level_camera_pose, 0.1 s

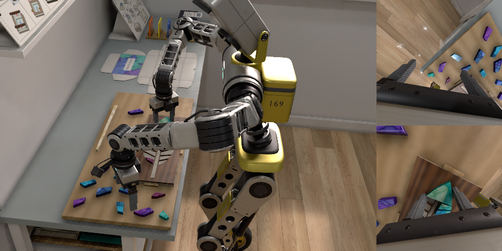R -65 1047 1419, 0 100 0, 84 0 54, 64. L -154 925 889, 0 100 -1, -45 1 89, 110. Base. Camera 1097, 2 60 80, 100 -3 0
R484762605500600500584500554064 L461731472500600499455501589110 B500500500

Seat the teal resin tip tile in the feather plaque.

R484759605500600500585500553064
